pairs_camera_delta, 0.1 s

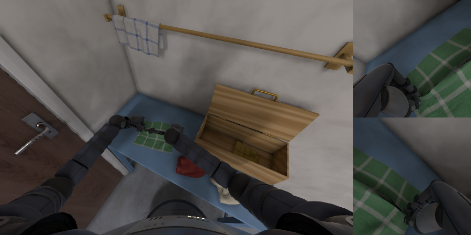R -22 110 787, -6 59 81, 20 -78 59, 0, tips 14 35 125, 22 48 125, 4 51 125, -12 47 122, -27 49 110. L -209 69 821, 6 62 78, -34 75 -56, 0, tips 16 -33 124, 21 -47 124, 4 -44 124, -13 -47 122, -28 -49 109. Base. Head 0 52. Camera 720, 0 -61 -79

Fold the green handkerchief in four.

R: position x=+0 y=-8 z=-9 thumb thumb_x=+3 thumb_y=+23 thumb_z=-9 index index_x=-2 index_y=-12 index_z=-5 middle middle_x=+0 middle_y=-6 middle_z=-3 ring ring_x=+0 ring_y=+0 ring_z=+0 little little_x=+0 little_y=+0 little_z=+0 | L: position x=+0 y=-9 z=-9 thumb thumb_x=+1 thumb_y=-17 thumb_z=-5 index index_x=-2 index_y=+10 index_z=-4 middle middle_x=+1 middle_y=+3 middle_z=-2 ring ring_x=+0 ring_y=+0 ring_z=+0 little little_x=+0 little_y=+0 little_z=+0 | base forward=+0 left=+0 turn_left=+0.0
